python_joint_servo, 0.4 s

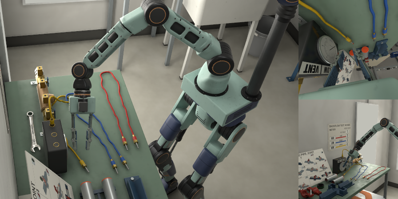R joints 37 50 18 89 43 46 60, 636 -71 945, 36 58 -73, -88 47 -6, 34. Torso joints 393. Camera 1224 813 2307, -50 -49 -71, -78 61 13
arm.servo_j([0.644, 0.871, 0.309, 1.546, 0.747, 0.809, 1.042])
arm.gripper.move(0.034)
torso.move(0.393)

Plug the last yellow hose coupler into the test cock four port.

arm.servo_j([0.626, 0.903, 0.285, 1.510, 0.743, 0.839, 1.113])
